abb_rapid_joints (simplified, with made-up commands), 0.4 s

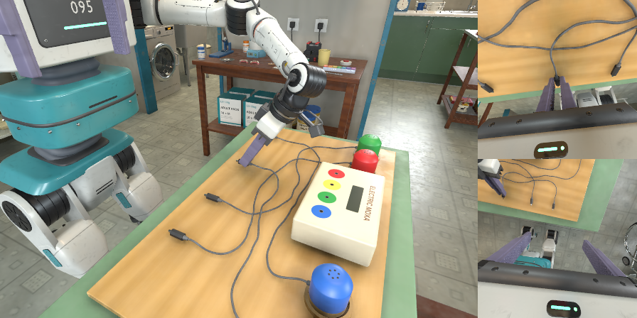R joints 139 43 -102 112 131 -97 68, 333 -169 1133, 0 0 -100, 0 -100 0, 128. L joints 89 17 -112 62 -61 94 -142, 440 139 824, -51 4 -86, -6 -100 -1, 14. Torso joints 336. Base. Camera 677 -427 1204, -35 77 -53, 91 41 -1
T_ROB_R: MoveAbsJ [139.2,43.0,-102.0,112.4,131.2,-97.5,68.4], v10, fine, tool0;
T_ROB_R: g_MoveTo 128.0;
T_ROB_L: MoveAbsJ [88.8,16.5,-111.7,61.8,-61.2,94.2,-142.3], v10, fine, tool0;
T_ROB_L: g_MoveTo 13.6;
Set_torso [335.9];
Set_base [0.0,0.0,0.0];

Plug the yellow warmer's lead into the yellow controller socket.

T_ROB_R: MoveAbsJ [139.1,43.1,-102.1,112.7,131.0,-97.2,68.5], v10, fine, tool0;
T_ROB_L: MoveAbsJ [99.8,24.4,-111.6,82.3,-67.2,84.2,-128.7], v300, fine, tool0;
T_ROB_L: g_MoveTo 0.0;
Set_torso [338.1];
Set_base [-0.1,0.0,0.0];
